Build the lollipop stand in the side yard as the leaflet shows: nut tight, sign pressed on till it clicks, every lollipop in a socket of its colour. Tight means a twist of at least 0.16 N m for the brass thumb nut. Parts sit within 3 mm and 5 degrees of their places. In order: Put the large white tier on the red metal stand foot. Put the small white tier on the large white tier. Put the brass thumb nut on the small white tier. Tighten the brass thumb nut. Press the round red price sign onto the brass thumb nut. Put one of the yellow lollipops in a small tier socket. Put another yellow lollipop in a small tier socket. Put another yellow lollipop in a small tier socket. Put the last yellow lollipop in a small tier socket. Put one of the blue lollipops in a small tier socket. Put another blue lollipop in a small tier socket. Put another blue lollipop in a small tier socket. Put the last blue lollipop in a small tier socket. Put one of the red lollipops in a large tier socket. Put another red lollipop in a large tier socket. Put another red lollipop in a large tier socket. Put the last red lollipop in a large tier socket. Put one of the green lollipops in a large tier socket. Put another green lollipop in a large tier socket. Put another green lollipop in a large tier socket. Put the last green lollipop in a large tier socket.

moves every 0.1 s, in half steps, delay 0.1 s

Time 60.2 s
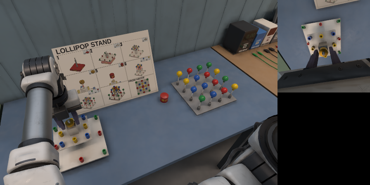C546 R439625331501600501587499550036e473574249

R500500500500390500500
R499500498500388500500
R500498500500388500500
R498500501500388500500
R500500500500388500500
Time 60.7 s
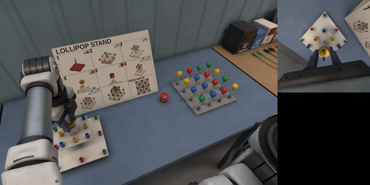C546 R439625332501600501507499600036e474571249

R500500500500388500500
R500498500502388499500
R500500500502388499500
R499500498500388500500
R500500500499412498500
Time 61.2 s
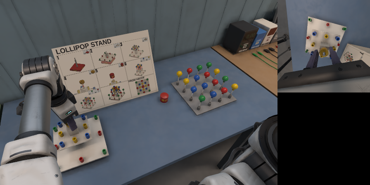C546 R439625332501600501427500568036e475566249

R500498500499454498500
hold
hold
R500500500500502500480
hold
